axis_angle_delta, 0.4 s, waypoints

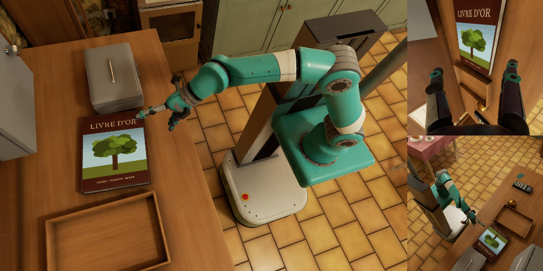R -100 -554 157, -2 -70 -71, 3 71 -70, 106, tips 0 -63 123, 10 61 125, -10 59 126. Camera 255 -581 783, -39 20 -90, 31 95 8

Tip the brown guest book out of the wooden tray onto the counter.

position: -0.1 -0.1 -0.2; rotation: 0.20 -0.64 0.74 0.1; gripper: 10.5; thumb: 0.0 -0.1 0.0; index: 0.0 0.5 -0.3; middle: 0.0 0.5 -0.3
